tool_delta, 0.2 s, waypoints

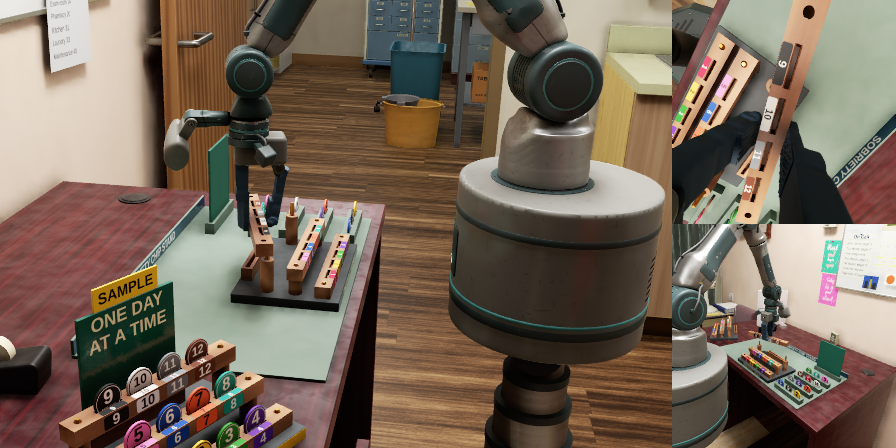R -129 486 1317, -1 100 0, -98 -1 -18, 26. Base. Camera 616, 1 35 94, 100 -3 0

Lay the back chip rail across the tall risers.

R462471494501499526474 B500500500
